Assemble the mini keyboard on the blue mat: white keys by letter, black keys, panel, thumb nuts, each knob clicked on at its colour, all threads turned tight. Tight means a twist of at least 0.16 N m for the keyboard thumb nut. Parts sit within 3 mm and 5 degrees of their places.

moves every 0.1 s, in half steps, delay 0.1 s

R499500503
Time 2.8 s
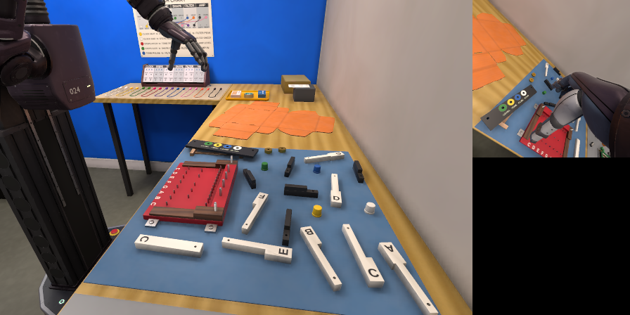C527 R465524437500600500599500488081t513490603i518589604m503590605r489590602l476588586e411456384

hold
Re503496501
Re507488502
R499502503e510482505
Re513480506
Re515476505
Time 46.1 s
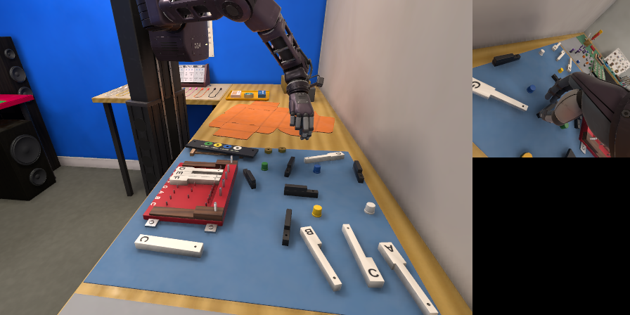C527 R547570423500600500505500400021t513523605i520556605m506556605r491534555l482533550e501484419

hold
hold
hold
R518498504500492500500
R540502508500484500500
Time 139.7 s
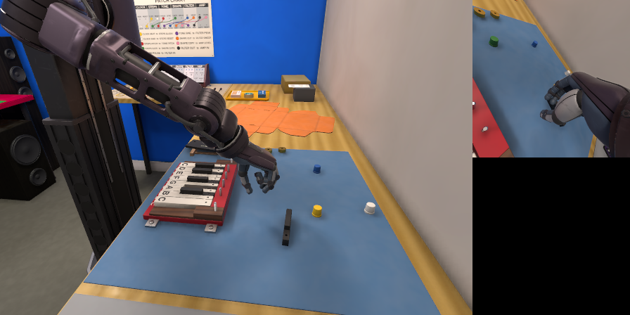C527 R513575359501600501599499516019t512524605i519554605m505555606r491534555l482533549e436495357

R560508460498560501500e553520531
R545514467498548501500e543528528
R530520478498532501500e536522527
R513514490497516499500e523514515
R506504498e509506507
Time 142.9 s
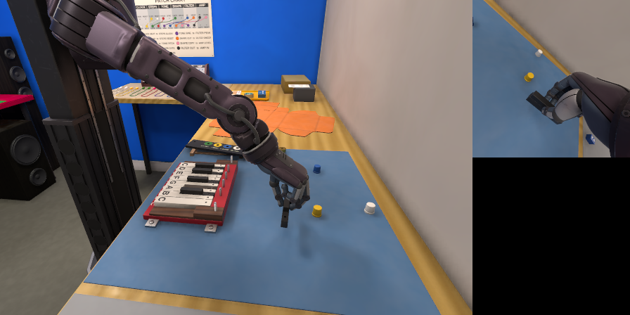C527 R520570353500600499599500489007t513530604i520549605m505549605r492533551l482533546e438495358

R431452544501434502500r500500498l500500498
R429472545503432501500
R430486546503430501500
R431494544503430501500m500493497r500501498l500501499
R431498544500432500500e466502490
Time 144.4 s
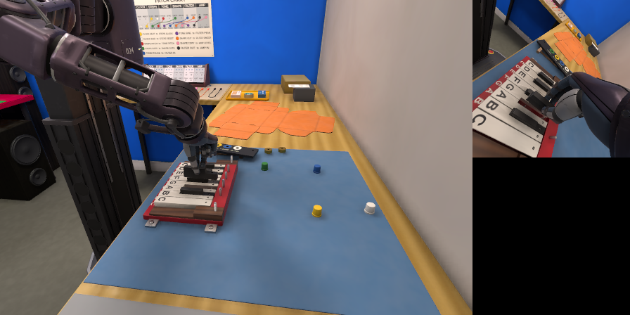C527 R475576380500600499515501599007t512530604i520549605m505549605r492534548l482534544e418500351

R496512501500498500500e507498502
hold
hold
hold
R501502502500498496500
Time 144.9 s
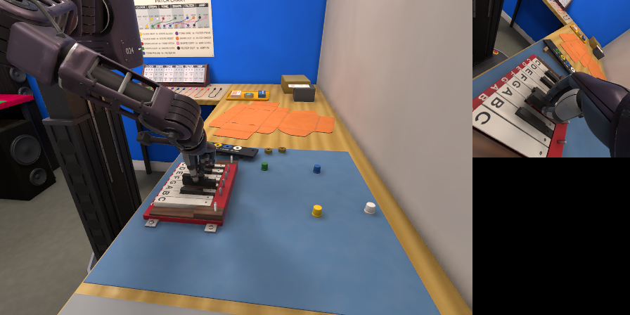C527 R475578380500600500513500599007t512530604i520549605m505549605r492534548l482534544e419499351

R501504502500496494500
R499508503500496494500
R499510503
R499512503
R501512502
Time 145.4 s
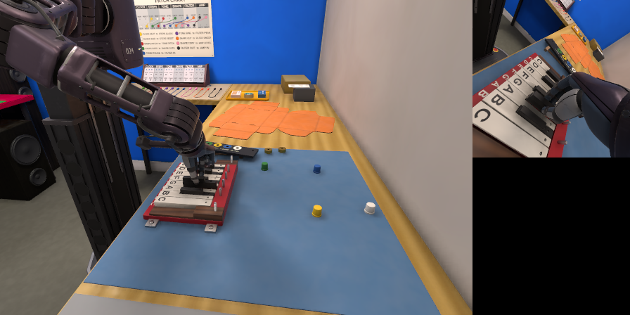C527 R475580380503600500511500599007t512530604i520549605m505549605r492534548l482534544e419500352

R501510502
R501506502
R499502503
R499500503
hold
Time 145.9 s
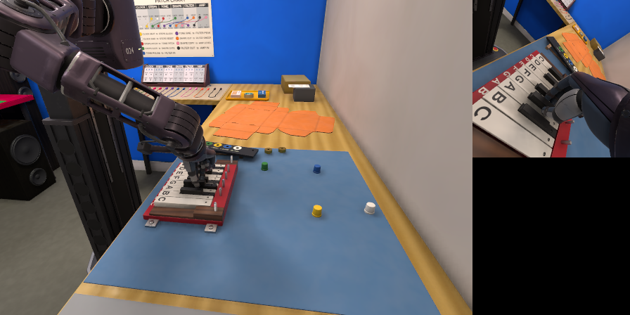C527 R475582380503600500511500599007t512530604i520549605m505549605r492534548l482534544e420501352

hold
Rt501507498i499496499m500496499r500501500
R499498503t499500500i500499500m500499500r500500499
Rt500498500i500502500m500502500r500499500
R499496503t500496500i500504500m500504500r500499500
R501494502
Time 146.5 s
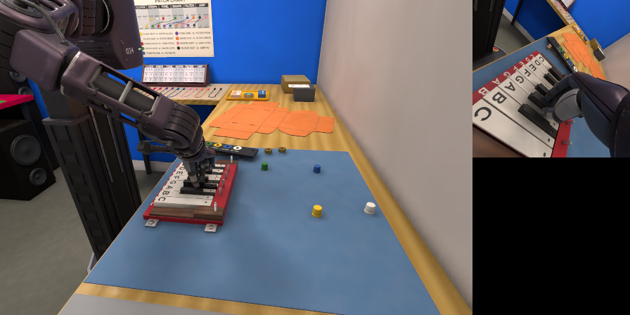C527 R475582380503600500511500599011t512527605i520551605m505550605r492534548l482534544e420501352

R501490502i500502500m500503500
R501484502
R499478503r500500503l500500502
R499482503t500499500i500501500r500499503l500499503
Rr500500505l500499502
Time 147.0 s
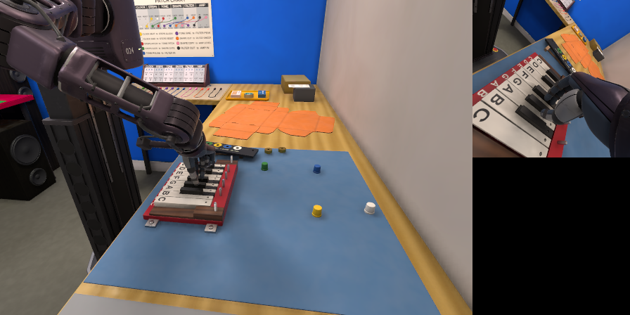C527 R475579380503600500511500599016t512525604i520553605m505554605r492533549l482534545e418500351

Rl501498503
hold
Rr500500502l501499502
R500492506t500488500i500512500m500512500
R500478517t500476500i500523500m500524500l500500501
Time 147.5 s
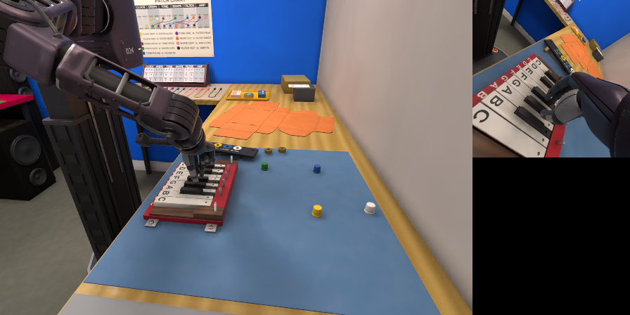C527 R475578380503600500511500599018t512524604i520555605m505554605r492533554l483532548e418499351

R503474542500504500500i500521500r500501501
R504482578501510502500
R507492607501512502500r500500501l500501501
R509496619501514502500e536502510
R508498621501514502500e548498514
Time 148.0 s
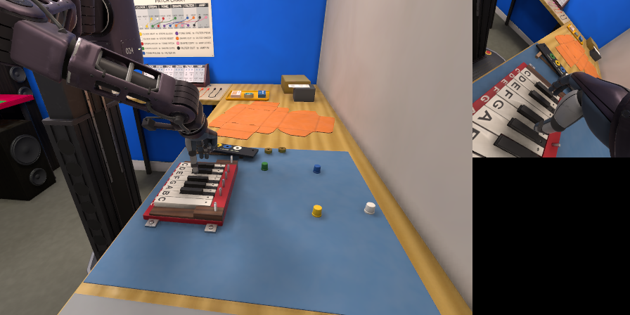C527 R477574399502600499519500598065t512501604i520578605m505578605r492534556l482533550e422499352

R508498619501514502500
R508500619503514501500
R508502621503516501500
R508504619501514502500
R507506617500514500500
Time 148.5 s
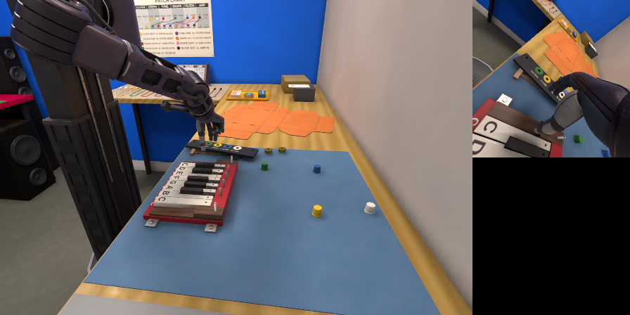C527 R478575425501600500529500596065t512500604i520578605m505578605r492534556l482533550e438500359

R507510600500512500500
R505516575502510499500
R502516544500508500500
R501510519500504500500
hold
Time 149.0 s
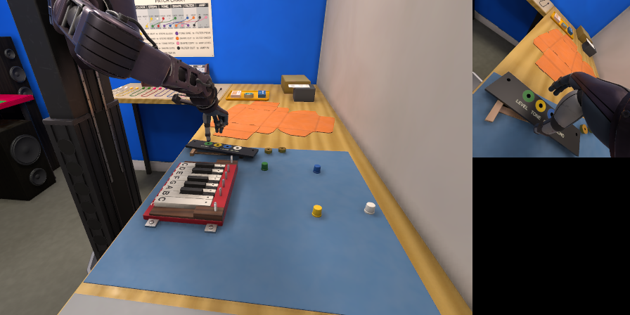C527 R480578444500600500537500593065t512500604i520578605m505578605r492534556l482533550e448507367

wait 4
R498500501
hold
R498500501
hold
hold
R499512503
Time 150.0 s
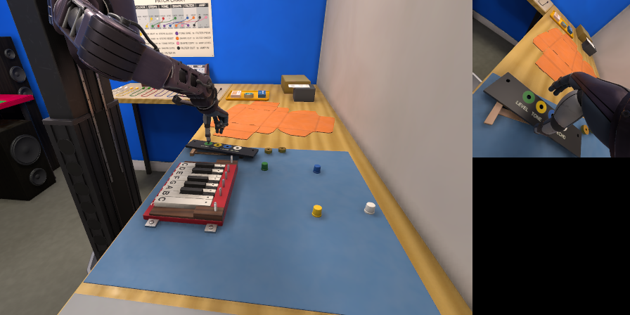C527 R480578444500600500537500593065t512500604i520578605m505578605r492534556l482533550e448507367

R498526501
R498538501
R499540503
R499534503e505512509
R499522503e504506505
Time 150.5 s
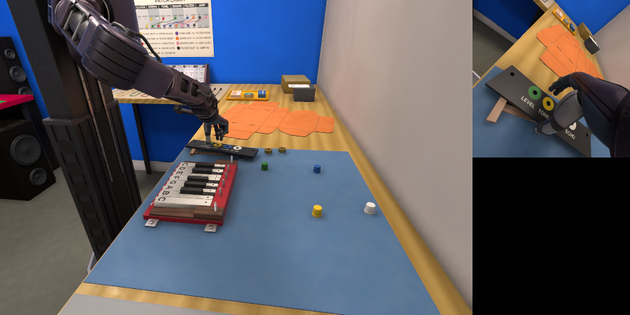C527 R480586444500600500537500593065t512500604i520578605m505578605r492534556l482533550e448512369

hold
hold
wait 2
R501502502t500505500i500496500m500495500
hold
Rt500505500i500496500m500495500
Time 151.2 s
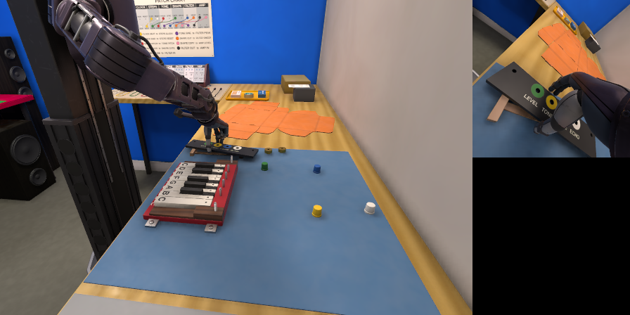C527 R480588444500600500537500593061t512503604i520576605m505575605r492534556l482533550e448512369

Rt500505500i500496500m500495500
Rt500505500i500496500m500495500
Rt501500500i500496500m500500499
Rt501508500m500496499
Rt502526496i499489499m500488497r500500498l500500498
Rt503541489i499481497m499480495
Rt504544485i498478496m499478494r500500497l501500498
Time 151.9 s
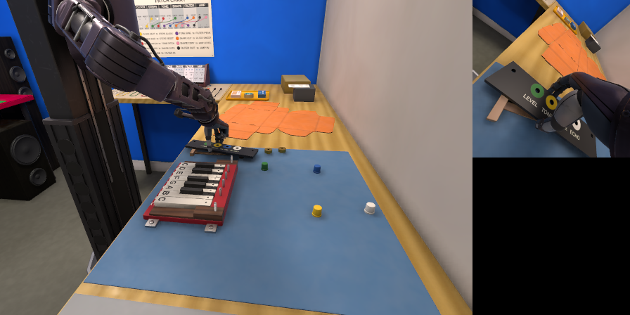C527 R480588444500600500537500593051t513508604i520571605m506571605r492534555l482533549e448512369

R499500503t504545484i498476495m499476493l501500498
R499496503r500500498
R499478503i499475495r500500498l500500498
R499454498500502500500t503544484r500500498l500500498
R502426484500512500500
R506410466500526500500r500500498l500500498
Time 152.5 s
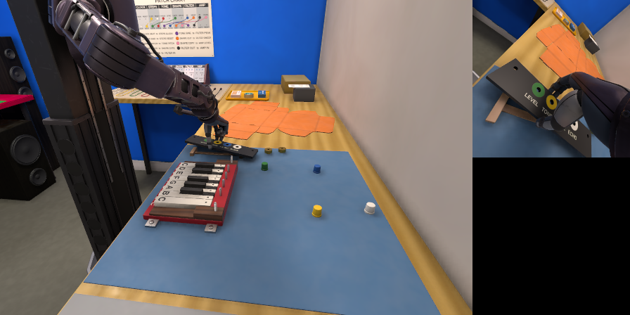C527 R480582444500600500538500593050t513508605i520571605m505571605r492533551l483533545e447508366

R508420439498544501500
R512444420498558501500
R516468408498566501500r500501499l500501499
R515484406497568499500
R515494406497568499500
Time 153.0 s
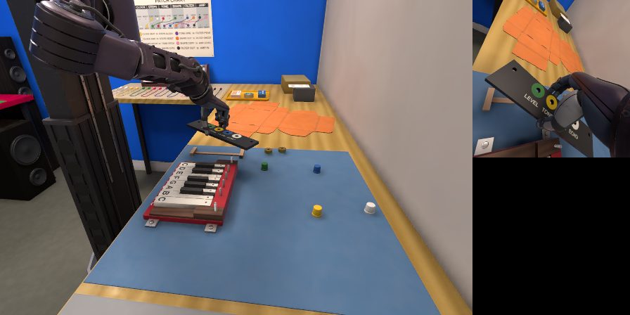C527 R483567426500600499574501568050t512508604i520570605m505571605r492534549l482534543e430503356

R515498406497568499500t505545484i498476496r499501499l500501500
R515502406497566499500
R517506405496568500500e468492489
R516516408496566500500e478496493
R516524414497562497500e486502497
